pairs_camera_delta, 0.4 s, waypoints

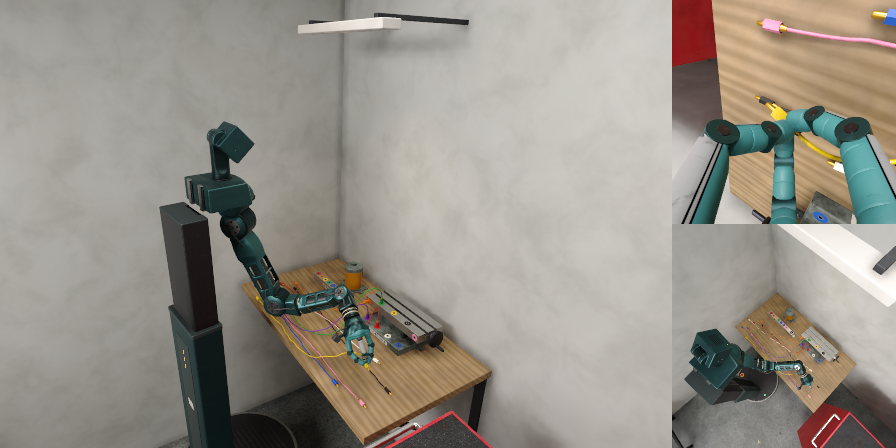R 103 480 1474, 29 96 -1, -13 5 99, 0, tips 0 1 144, 10 6 150, -9 5 150. Base. Camera 1940, 2 -93 -37

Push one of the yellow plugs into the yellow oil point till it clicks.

position x=+42 y=-49 z=+63 rotation rx=+21.1 ry=+8.0 rz=+3.5 grip=+43 thumb thumb_x=+0 thumb_y=+19 thumb_z=-17 index index_x=-39 index_y=-22 index_z=-41 middle middle_x=+39 middle_y=-23 middle_z=-43 | base forward=+0 left=+0 turn_left=+0.0
